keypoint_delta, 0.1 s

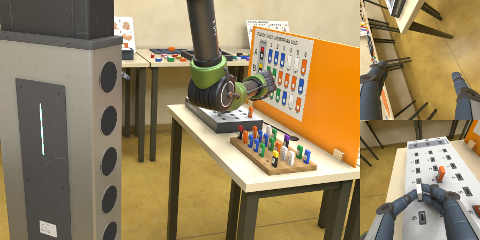R 176 428 1459, -23 63 74, 96 2 28, 3, tips 0 -11 144, 12 9 146, -12 10 146. L -221 397 1500, 27 69 67, -26 72 -64, 126, tips 0 75 145, 12 -74 147, -12 -74 147. Base. Camera 1263, 2 31 95, 100 -5 0

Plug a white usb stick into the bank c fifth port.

R499512500504501499495501497t500523488i500480490m500481490 L500500500 B500500500
